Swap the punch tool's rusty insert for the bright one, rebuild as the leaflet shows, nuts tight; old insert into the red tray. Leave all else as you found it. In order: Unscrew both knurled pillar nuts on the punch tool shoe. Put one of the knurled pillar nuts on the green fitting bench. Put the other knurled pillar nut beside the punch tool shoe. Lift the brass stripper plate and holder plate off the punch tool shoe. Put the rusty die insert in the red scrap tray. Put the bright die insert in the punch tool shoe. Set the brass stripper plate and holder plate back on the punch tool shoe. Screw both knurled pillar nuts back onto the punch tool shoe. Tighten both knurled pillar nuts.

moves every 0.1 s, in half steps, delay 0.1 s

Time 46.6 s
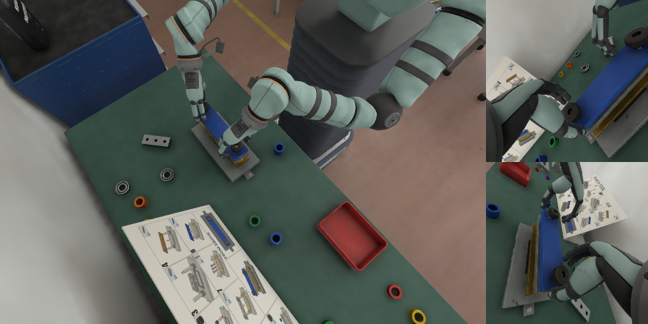C569 R466648350500600500499500400053t512506604i521572605m505572605e486619441 L491648319500600500585500553052t513493604i520428605m505428605e580631333

R503496481
R501496480
R493496485
R486496486t501507500
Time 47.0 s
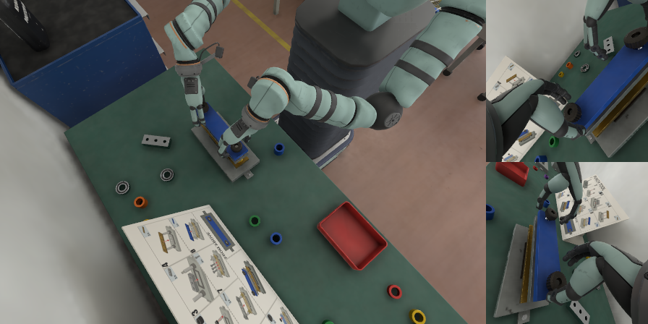C569 R465648346500600500499500400060t512500604i521572605m505572605e486617437 L491648320500600500585500553052t513493604i520428605m505428605e580631333

R487496482t501509501
R494498477t502510501
R504496475t504510501
R513496478t506508500
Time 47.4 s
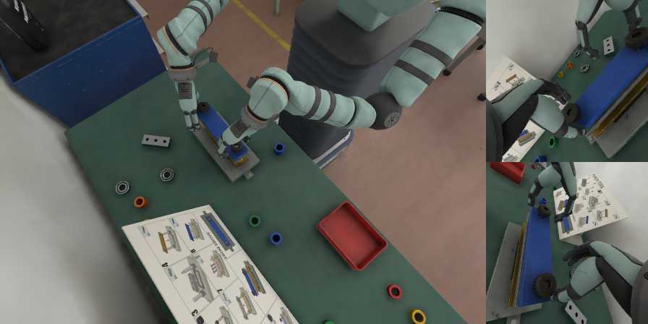C569 R462649342500600500499500400053t509506604i521572605m505572605e487614433 L491648320500600500585500553052t513493604i520428605m505428605e580631333

R520494485t505504500
R523496494t505500500
R525498502t503497500
R522498511t502495500
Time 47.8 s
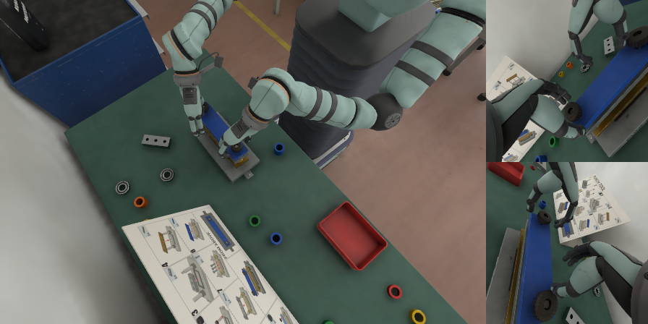C569 R467648339500600500499500400046t515513604i521572605m505572605e488614431 L491648319500600500585500553052t513493604i520428605m505428605e581631333

R517498517t501494500
R512498522t499494500
R500498526t497493500
R492498526t496493500
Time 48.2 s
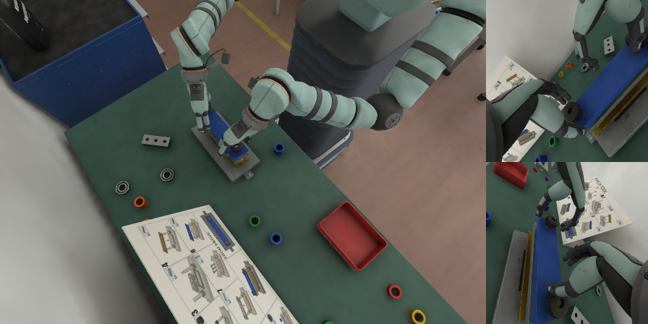C569 R470648343500600500498500400050t518510605i521572605m505572605e488617435 L491648319500600500585500553052t513493604i520428605m505428605e580631333

R483498521t494494500
R476496514t492496500
R472496505t491501500
R477496494t491505500
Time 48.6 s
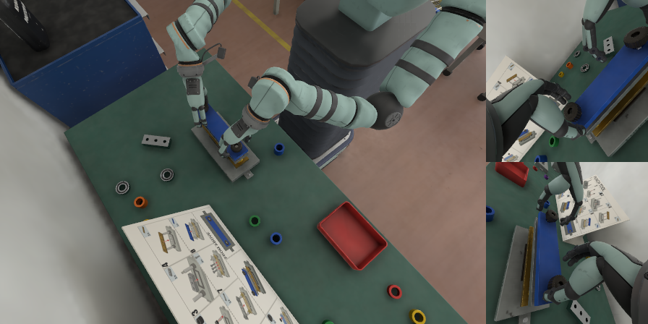C569 R465648346500600500498500400061t513498604i521572605m505572605e486617437 L491648320500600500585500553052t513493604i520428605m505428605e580631333

R485496482t495508500
R492496479t499508500
R503494479t502507500
R511496480t504506500
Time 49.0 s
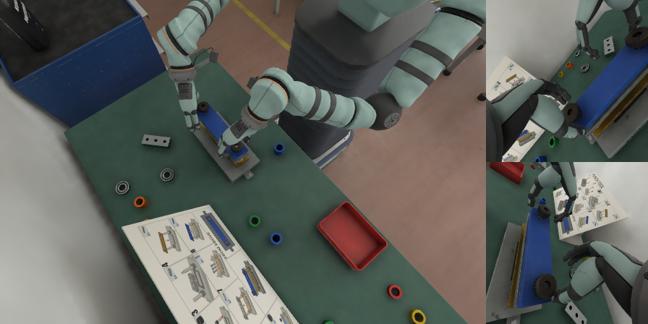C569 R463648341500600500499500400053t507506604i521572605m505572605e487614432 L491648319500600500585500553052t513493604i520428605m505428605e580631333

R518496485t505504500
R523496492t506501501
R524498500t506499501
R524498510t506496501
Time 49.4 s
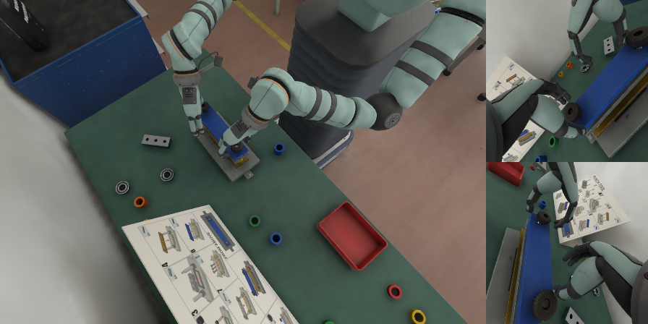C569 R467648339500600500499500400046t511513604i521572605m505572605e488614431 L491648319500600500585500553052t513493604i520428605m505428605e580631333

R519498519t504494500
R510498527t502492500
R501498528t500492500
R490500526t497492500
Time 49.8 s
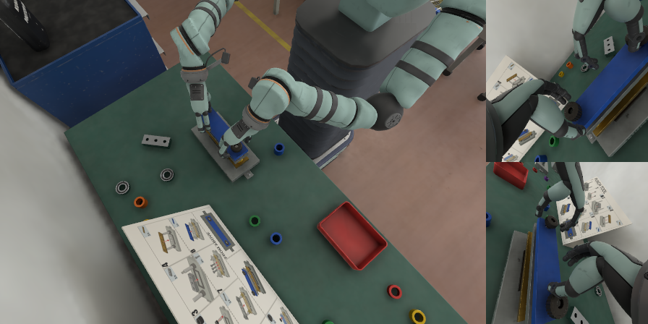C569 R470648343500600500498500400050t518509604i521572605m505572605e488617435 L491648319500600500585500553052t513493604i520428605m505428605e580631333

R483500521t495493500
R476498516t492496500
R474498504t491501500
R477496494t492505500
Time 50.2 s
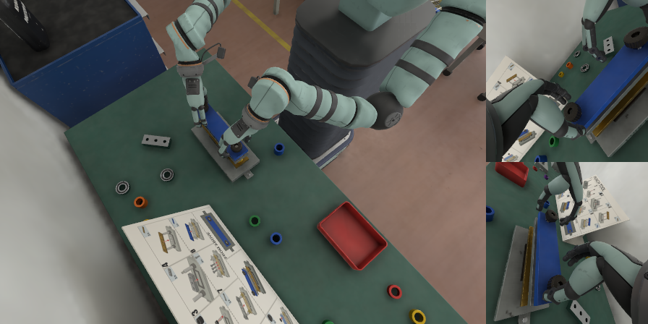C569 R465648346500600500498500400062t514498604i521572605m505572605e486617437 L491648320500600500585500553052t513493604i520428605m505428605e580631333

R485496484t495508500
R494496479t498508500
R502496477t501508500
R511496480t504507501
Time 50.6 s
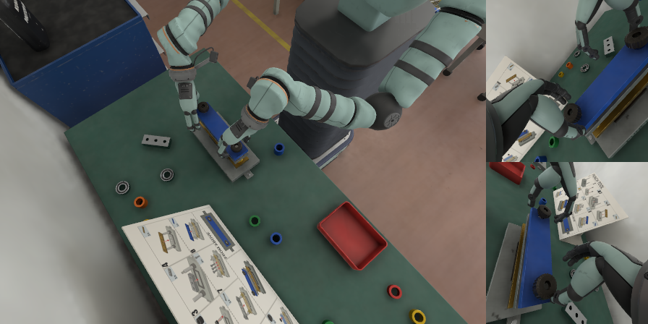C569 R463648341500600500499500400054t506505604i521572605m505572605e487614432 L491648319500600500585500553052t513493604i520428605m505428605e580631333

R518494485t505505501
R523496492t506502501
R525498502t506499500
R524498510t505497500
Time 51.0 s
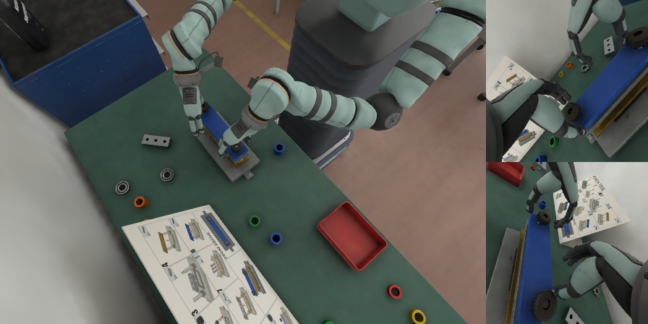C569 R467648339500600500499500400046t511513604i521572605m505572605e488614431 L491648319500600500585500553052t513493604i520428605m505428605e580631333

R517498519t504494500
R510498527t502493500
R503500530t499492500
R495498531t496492500
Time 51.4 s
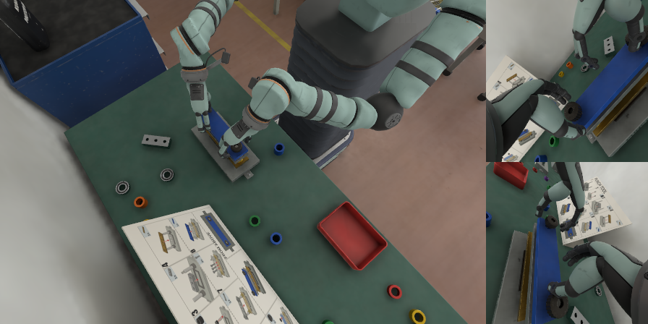C569 R470648343500600500498500400050t518510604i521572605m505572605e488617435 L491648319500600500585500553052t513493604i520428605m505428605e580631333

R485498533t495493500
R477498534t494496500
R483498531t495499500
R496498523t498502500
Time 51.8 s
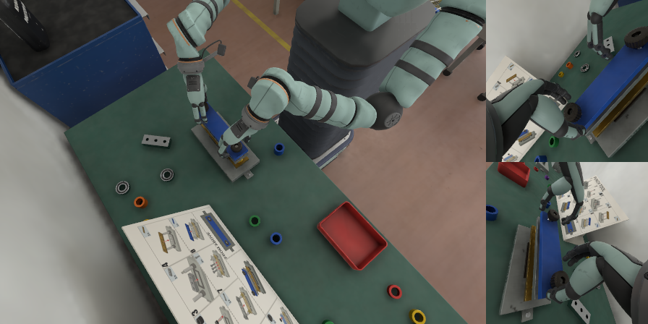C569 R467648349500600500498500400057t513503604i521572605m505572605e486619440 L491648319500600500585500553052t513493604i520428605m505428605e580631333

R502498514t500503500
Rt501503500
R502496502
hold
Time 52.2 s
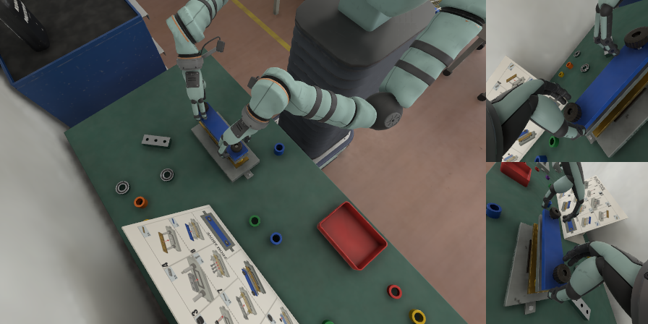C569 R466648351500600500498500400054t513506604i521572605m505572605e485619443 L491648319500600500585500553052t513493604i520428605m505428605e580631333

Rt500503500i499498500m500497500 Lt500497500i500503500m500503500
Rt500505500i499495500m500495500 Lt500495500i500505500m500505500
R502494502t500505500 Lt500495500i500505500
R502496502t500505500i500495500m500495500 Lt500495500i500505500m500505500
Rt500504500i500495500m500495500 Lt500496500i500505500m500505500
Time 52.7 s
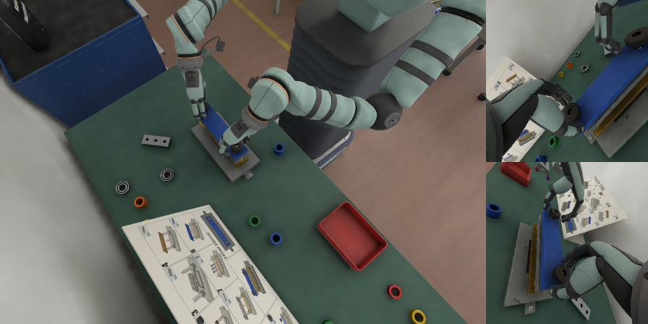C569 R466648351500600500499500400043t513511604i520567605m505567605e485619443 L491648319500600500585500553042t513488604i520434605m505433605e580631333

Rt500504500i500495500m500495500 Lt500496500i500505500m500505500
Rt500504500i500495500m500495500 Lt500496500i500505500m500505500
Rt500504500i500494500m500495500 Lt500496500i500505500m500505500
Rt500504500i500495500m500495500 Lt500496500i500505500m500505500
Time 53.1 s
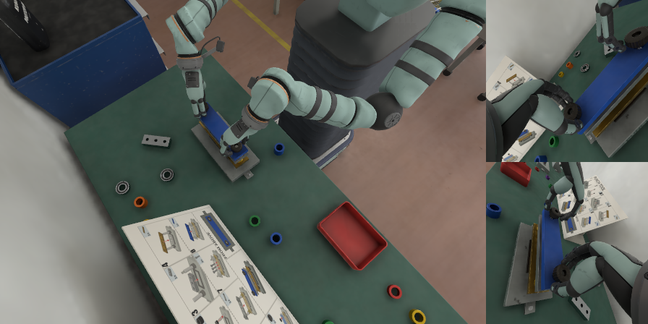C569 R466648351500600500498500400032t513516604i520560606m505560605e485619443 L491648319500600500585500553031t513484605i520440605m505440605e580631333

Rt500504500i500494500m500495500 Lt500496500i500505500m500504500
Rt500504500i500494500m500495500 Lt499500500i500505500m500505500
Rt500502500i500498500m500499500 Lt500497499i500502499m500501499
Rt500508499i499496499m500498499 Lt500491498i499504499m500502499
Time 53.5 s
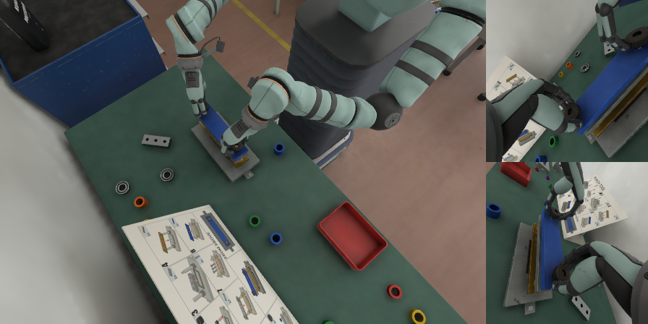C569 R466648351500600500499500400027t513517605i520557606m505557606e485619443 L491648319500600500585500553027t513483605i520443606m505443605e580631333

Rt501514497i499494498m500495498 Lt501484497i499506498m500505498
Rt501515496i499492497m500494497 Lt501484496i499507498m500506498
Rt502516496i499490497m500492497 Li499508498m500507498
hold
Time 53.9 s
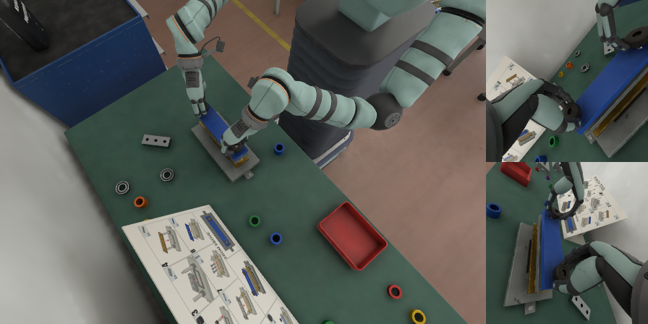C569 R466648351500600500498500400025t513519604i520557605m506557605e485619443 L491648319500600500585500553025t513480604i520443605m505443605e580631333

hold
hold
R502494502 L500494502
R502492502 L500492502
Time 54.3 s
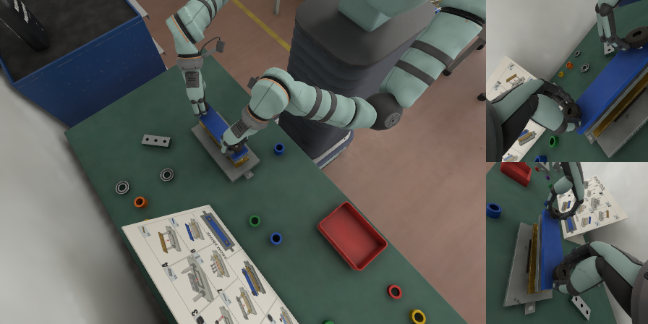C569 R466648351500600500499500400025t513519604i520557605m506556605e485619443 L491648319500600500585500553025t513481604i520444605m505443605e580631333

R500488502 L502488502
R500486502 L502486502
R502484502 L500484502
R502480502 L502480502
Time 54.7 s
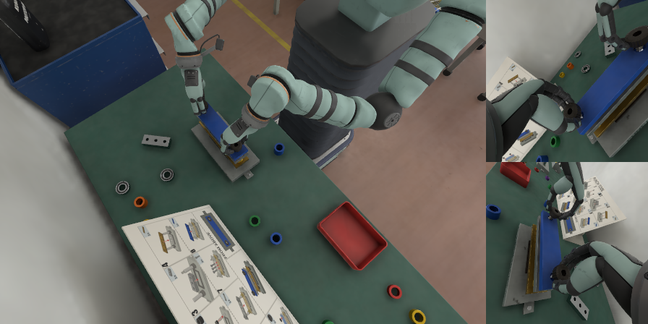C569 R466646351500600500499500400025t513519604i520557605m506556605e485618443 L491646319500600500585500553024t513481604i520444605m505443605e580630333

R503476504 L503474504
R508462509500502500500 L503462508500502500500
R515452518500508500500 L509456517500506500500
R536470545500520500500e500518536 L521470543500514500500t502485497
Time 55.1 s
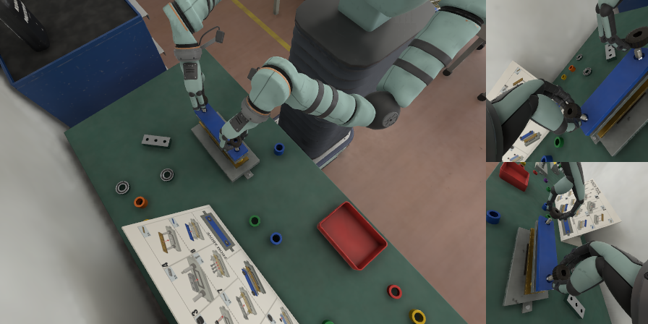C569 R468639353500600500496500400025t513519604i520557605m506556605e483617444 L491639321500600500586500551024t513481604i520444605m505443605e578629334

R554496570500530500500e510542563 L534490571500524500500
R562512581500534500500e518546572 L543504586500530500500
R562524581500534500500e525546569 L543512588500532500500
R554548568502530500500 L540524585500530498500
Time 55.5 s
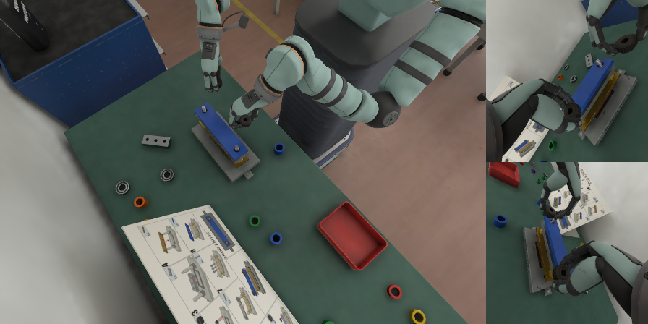C569 R480641369499600499472499404025t513519604i520557605m506556605e487627460 L499639338499600500595501532024t513481604i520443605m505443605e584635338

R543572552502524498500 L537540575502528498500
R525590530502514498500 L527562554502520500500
R512598512502506500500 L518582536500512500500
R507596505 L509590519500508500500
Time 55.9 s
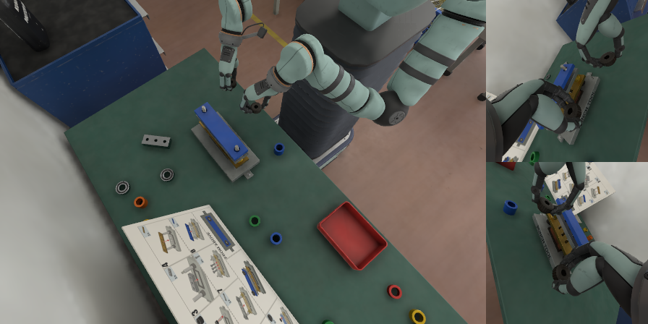C569 R486661377500600500460500408025t513519604i520557605m506556605e496636469 L505653351500600499598500517024t513481604i520443605m505443605e593642342

R502586502 L505590505
R500564502 L504582501502500500500
R502542502 L502572500
R502528500 L502552500
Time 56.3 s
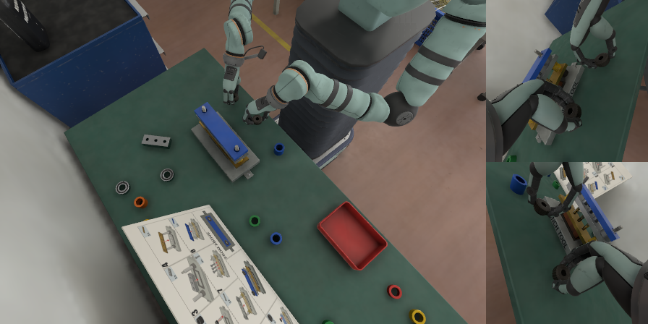C569 R486676377500600500460500408025t513519604i520557605m506556605e501639471 L506672352500600500599500516024t513481604i520443605m505443605e600644343

R502524502 L502534502
R502512502 L502524502
L502518502
L502510500
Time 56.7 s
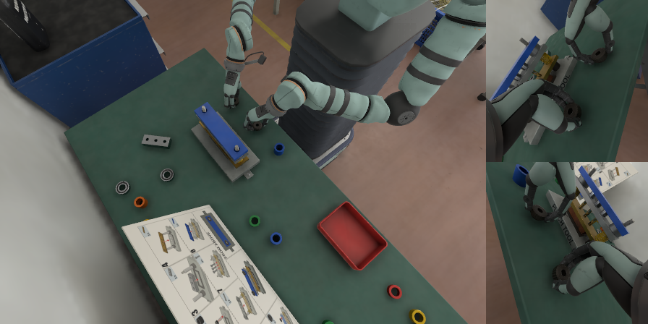C569 R486680377500600500460500408025t513519604i520557605m506556605e502640472 L506679352500600500599500516024t513481604i520443605m505443605e601645344

hold
hold
L502496502
hold
R502496500
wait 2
R502496500t501512498i499493499m499495499 Lt501489497i499506498m500505498
Rt500504500i500498500m500498500 Lt500496499i500502499m500502499
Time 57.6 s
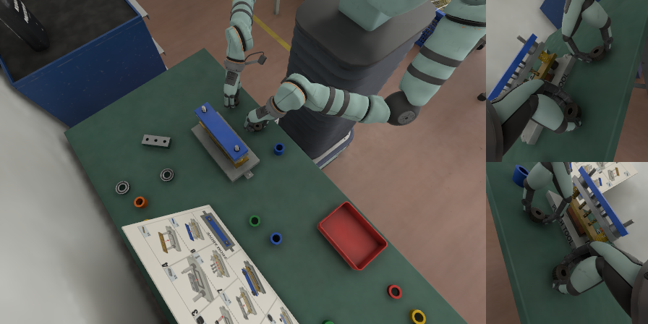C569 R486680377500600500460500408025t513519604i520557605m506556605e501640471 L506680352500600500599500516024t513481604i520443605m505443605e601645344

R502494500t500499500i500501500m500501500 L500494500t500501500i500499500m500499500
Rt500499500 L500492500t500501500
R502490502t500499499i500502499m500502499 L502490502t500501500i500498500m500498500
R502484502t500498500i500502500m500502500 L502484502t500502500i500497500m500497500
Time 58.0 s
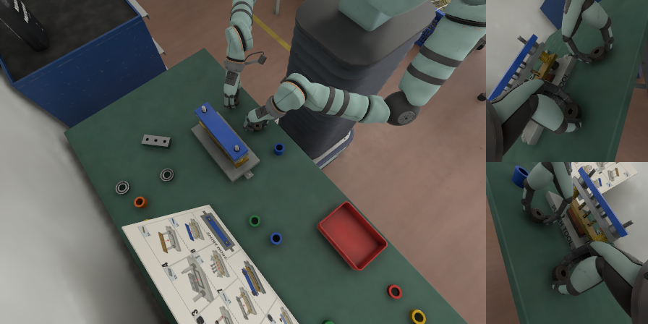C569 R486679377500600500460500408029t513517605i520558606m506558605e501640471 L506679351500600500599500516028t513483605i521442605m505442605e601645344

R500478502t500495500i500507500m500506500 L502478502t500505500i500493500m500494500
R500472502t500490500i500511500m500512500 L502470502t500510500i500489500m500489500
R502466500t500488500i500514500m500515500 L502458500t500513500i500486500m500486500
R500464500498502498500t500492500 L502444500t500509500
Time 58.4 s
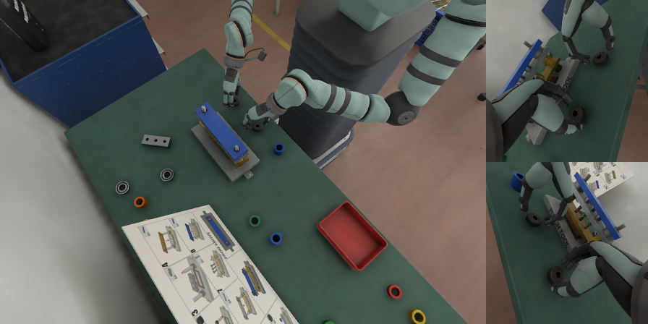C569 R486674377500600500460500408045t513510605i520567606m506567605e500639471 L506674352500600500599500516044t513490605i521433605m505433605e600644343

R494466501493506495500 L500424500i499495500
R488470502490510491500 L499408496500498502500e471486486
R484478503488512488500 L499404482507494503500
R484486503486514488500 L498408466511490506500
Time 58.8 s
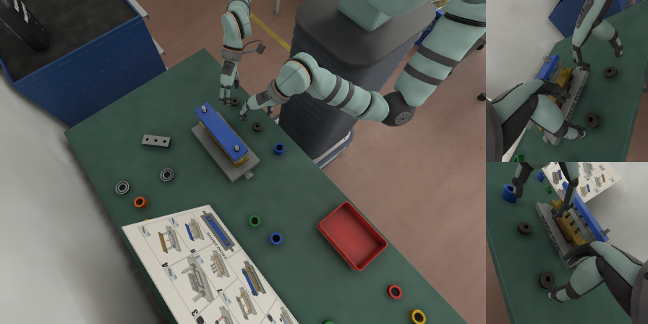C569 R485668377504600496456498410058t513504605i520575606m506575605e499638472 L506659351499600501599501517058t513496605i520425605m505425605e596643342

R484490503486514488500 L496426448516486512500
R484492503486514486500 L495450434522480513500
R484490501486516486500 L495466430525478514500
R482490499486516486500 L495476430523480515500
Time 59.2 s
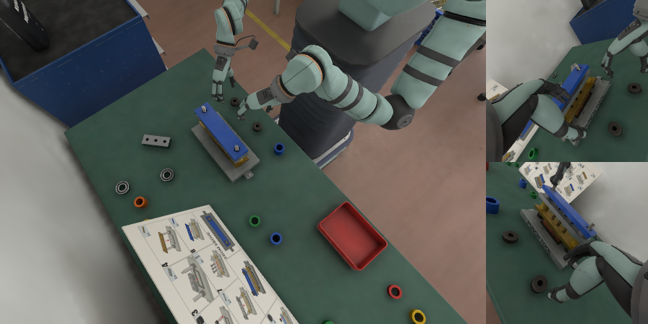C569 R481666377513598484446493416059t513504605i520575606m506575605e500639475 L504643341491599513596505528059t513497605i520425605m505425605e593639337

R479492495486514488500 L495480432523480515500
R472494492486514488500 L493482432523478517500
R467494485486514486500 L493484432523478517500
R462496478486514486500 L495490432523478515500
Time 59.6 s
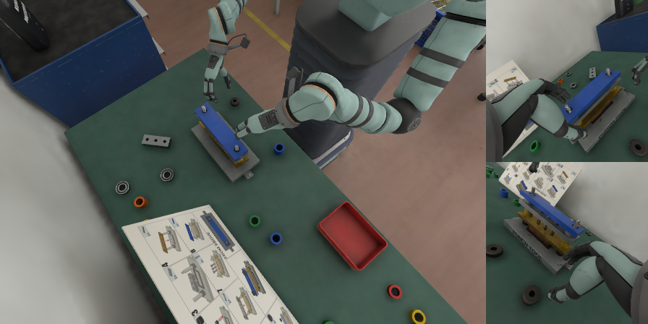C569 R476665375520594472436491424059t513504605i520575606m506575605e501640475 L502638325477593529589509544059t513497605i520425605m505425605e595638334

R455498471486516488500 L495516434521480515500
R452500465486516488500 L495544442518482513500
R453502461486514488500 L498572464511486508500
R459506458486514488500 L500592486505494503500e509522533
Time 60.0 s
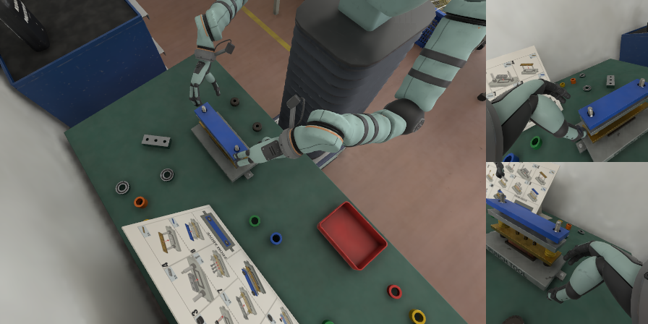C569 R465665367527587458426491433059t513504605i520575606m506575605e499638467 L499644310461583540580509559059t513497605i520425605m505425605e598639335

R479516461490510491500 L496598503502498502500e504520536
R504524463495506497500 L492592513e499516533
R517522467 L484572527
R522518472 L478552536e489506518
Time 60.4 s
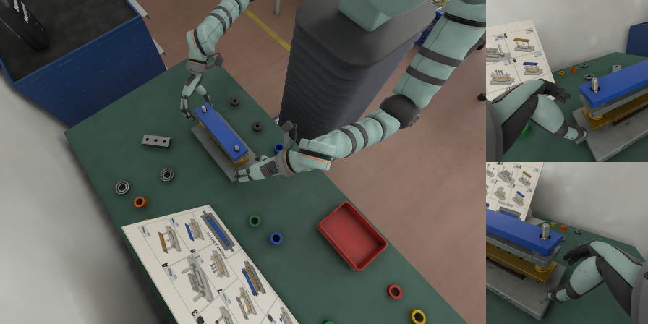C569 R461669358529582451421491439059t513504605i520575606m506575605e501639459 L498665311460582541579509561059t513497605i520425605m505425605e598643342

R519514479 L476530536e492500503
R515506483 L479516532e490498504
R509502492 L489504518e492500503
R506498499 L497498507
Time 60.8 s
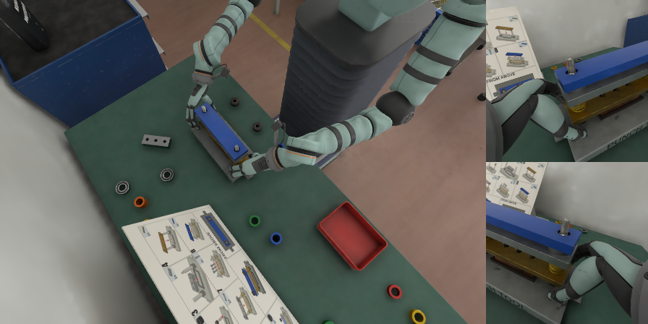C569 R465672353529582451421491439059t513504605i520575606m506575605e503639456 L493672318460582540579509561059t513497605i520425605m505425605e596643344

hold
hold
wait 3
R501498504
hold
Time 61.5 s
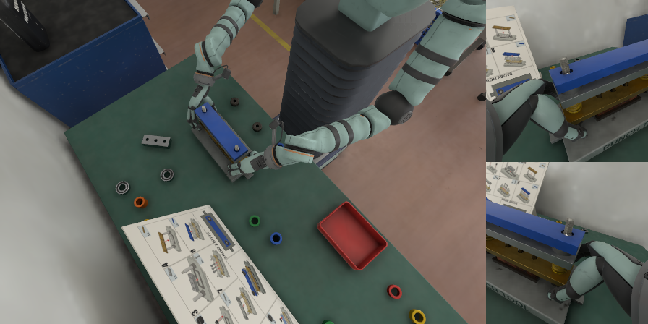C569 R465672353529582451421491439059t513504605i520575606m506575605e503640456 L492672318460582540579509561059t513497605i520425605m505425605e596643344

R500496502
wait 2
Rt500504500i500496500m500495501 Lt500495500i500504500m500505500
hold
Rt500504500i500496500m500495500 Lt500495500i500504500m500505500
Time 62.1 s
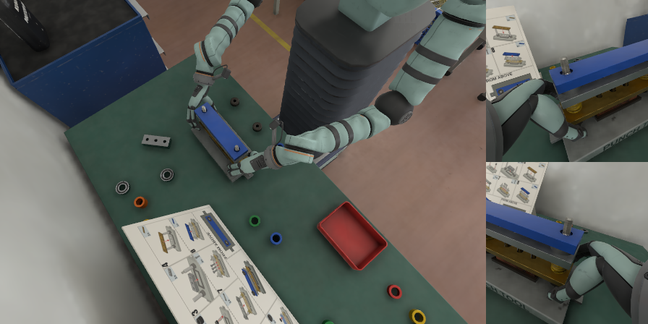C569 R465672353528582451421491439055t513506605i520573606m506573605e503640456 L492672318460582540579509561054t513494605i520427605m505427605e596643344

Rt500504500i500496500m500495500 Lt500496500i500504500m500505500
R502498502t500504500i500496500m500495500 Lt500496500i500499500m500505500
Ri500495500m500495500 Lt500496500i500499500m500505500
Rt500504500i499500500m500494500 Lt500496500m500505500
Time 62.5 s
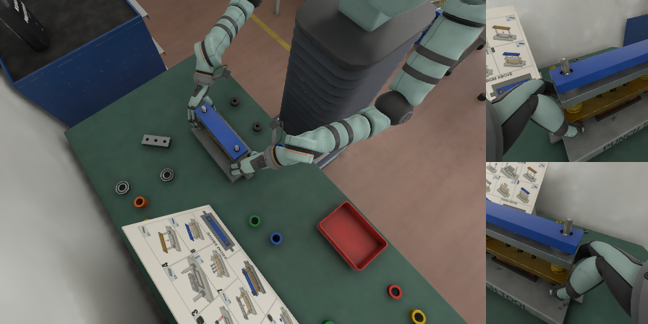C569 R465672353528582451421491439045t513510605i520569606m506566606e503640456 L492672318460582540579509561046t513490605i520429605m505433605e596643344

Rt500504500m500494500 Lt500499500i500501500m500501500
Rt500500499i500499500m500499500 Lt500495500i500503500m500501500
Rt500504500i500496500m500499499 Lt500491499i500505500m500503499
Rt500508499i500494499m500497498 Lt500489499m500505499
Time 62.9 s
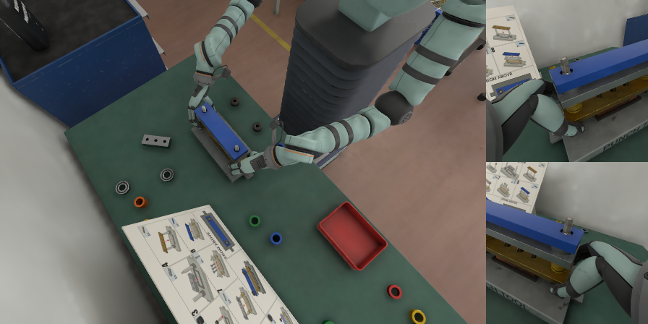C569 R465672353529582451421491439042t513511604i520569606m506563606e503640456 L492672318460582540579509561043t513489605i520430605m505435606e596643344

Rt500510499i500493499m500495498 Lt500488498i500505499m500507498
hold
Rt501510499i499493500m500495499 L502496502
Ri499493499 Li500504500
Lt501489499m500505499
R502494502
R502492502
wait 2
R503484504 L502488502
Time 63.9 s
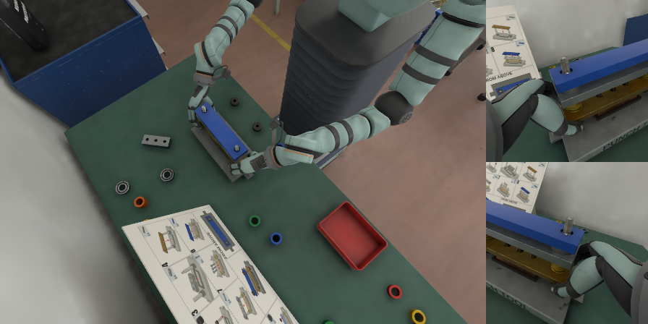C569 R465673353529582451421491439039t512513604i520567605m506561605e503640456 L492672318460582541579509561040t513487604i520432605m505437605e596643344

R503476504 L502478502
R502462502498500500500 L502464502
R505450503 L502450502
R503436506 L504438501
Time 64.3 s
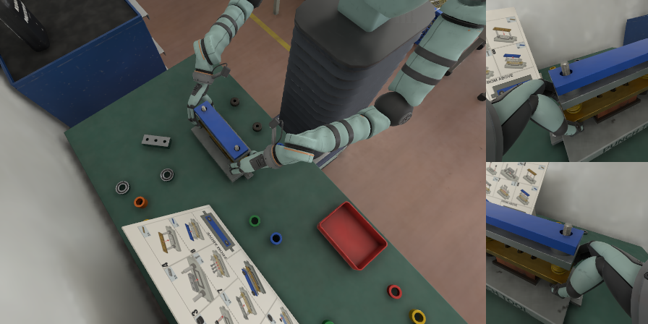C569 R465668353529582451421491439039t512513605i520567605m505561605e502639456 L492668318460582541579508561041t512488605i520432605m505436605e596643343

R503430504 L504428501
R503428504 L504426501
R503426504 L504426499
R503428504 L504428501
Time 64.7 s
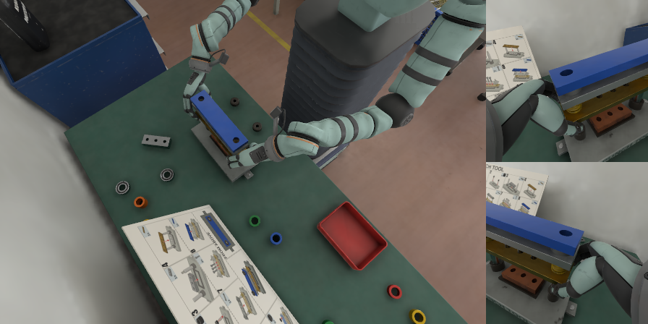C569 R465654353528582451421491439039t512513605i520567605m505561605e499637456 L492655318460582540579509561041t512488605i520432605m505436605e595641340

R503430506 L505430503
R506432513 L510432511
R514440526 L516438524
R526460544 L527460542e507510515
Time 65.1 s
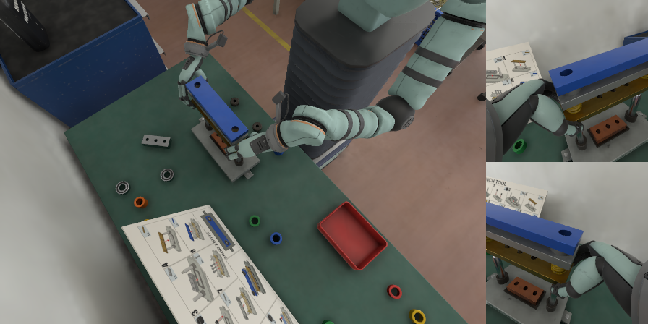C569 R466641355528582451421491439039t512513605i520567605m506561605e496635456 L493641319460582540579509561041t512488605i520432605m505436605e593639337

R536482559 L538484557
R539494567 L541494564t503488499i499504500
R539498567 L541496564
R537498565t503511499m499496499 L541498562e533518527
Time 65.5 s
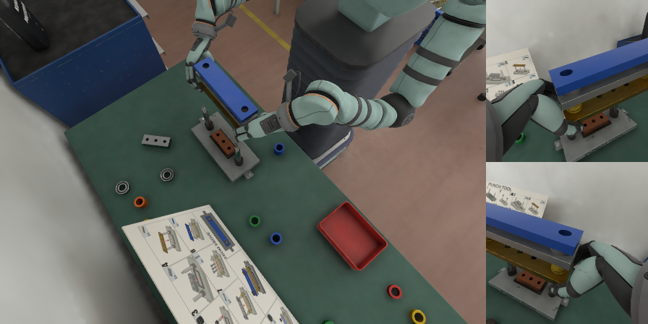C569 R473638367528582450421490439039t512513605i520567605m506561605e500639468 L501638332459582540579509561041t512488605i520432605m505436605e599645345

R536502561 L538502561e540512512
R533512555 L535512555e540512512
R530524548 L532524545e538516522
R519532531 L521532527e530512521
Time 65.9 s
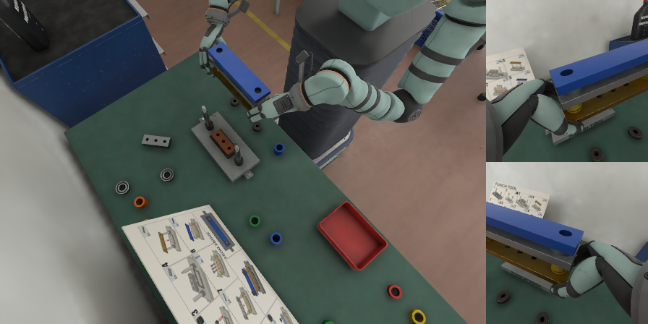C569 R481641379528582450421490439039t512512605i520567605m505561605e507642480 L508641344459582540579509561041t513488605i519432605m505436605e608648349

R508534513 L510534511e523508515
R503526504 L504528501e515504508
R502516502 L502518500e509502503
R502506502 L504506499
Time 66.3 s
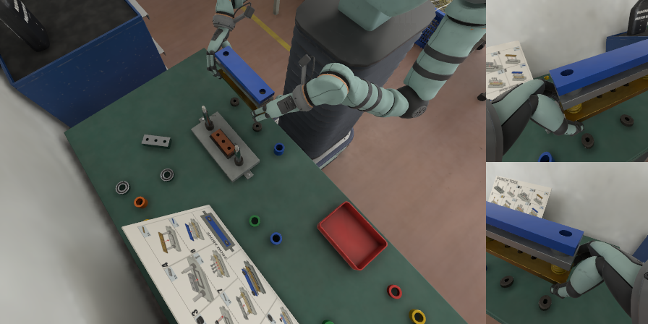C569 R482649382529582450421491439039t512512605i520567605m505561605e511644483 L509649347460582540579509561041t513488605i519432605m505436605e612649352

hold
hold
hold
hold
